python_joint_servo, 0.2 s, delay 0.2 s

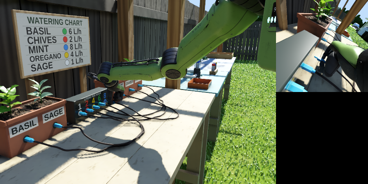R joints 21 47 52 -82 104, 401 -685 32, 10 -15 -98, -52 -85 8, 2, tips 18 35 106, 18 59 107, 6 45 62, -10 44 55. Torso joints 778. Base. Camera 403 329 370, -12 -96 -26, -99 12 0
arm.servo_j([0.374, 0.812, 0.911, -1.423, 1.807])
arm.gripper.move(0.002)
arm.move_thumb(0.018, 0.035, 0.106)
arm.move_index(0.018, 0.059, 0.107)
arm.move_middle(0.006, 0.045, 0.062)
arm.move_ring(-0.010, 0.044, 0.055)
torso.move(0.778)
base.move(0.000, 0.000, 0.000)

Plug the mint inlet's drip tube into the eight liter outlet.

arm.servo_j([0.384, 0.813, 0.883, -1.330, 1.798])
arm.gripper.move(0.000)
arm.move_thumb(0.019, 0.045, 0.101)
arm.move_index(0.020, 0.051, 0.103)
arm.move_ring(-0.010, 0.044, 0.056)
